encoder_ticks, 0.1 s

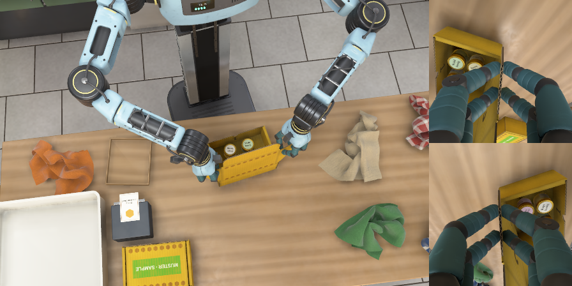R joints 79 40 -92 90 84 -71 -113, 528 -138 180, 8 16 -98, -95 30 -2, 0, tips 18 -8 132, 19 7 131, -19 8 131, -19 -7 131. L joints 75 36 -87 90 80 -74 -105, 520 111 178, 8 -16 -98, 93 36 2, 0, tips 19 8 131, 19 -6 131, -19 -8 132, -19 6 131. Torso joints 862. Base. Camera 863 -200 1411, -32 7 -94, 27 96 -2
2952,2498,1003,3066,3009,1238,765,0,18,-8,132,19,7,131,-19,8,131,-19,-7,131,2905,2463,1060,3078,2954,1206,852,0,19,8,131,19,-6,131,-19,-8,132,-19,6,131,862,0,0,2048

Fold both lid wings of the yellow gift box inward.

2940,2536,997,3188,2900,1261,1139,0,18,11,122,19,-17,118,-19,-16,117,-19,14,119,2888,2486,1054,3188,2843,1210,1224,0,19,-8,123,19,16,117,-19,16,117,-19,-15,118,862,0,0,2048
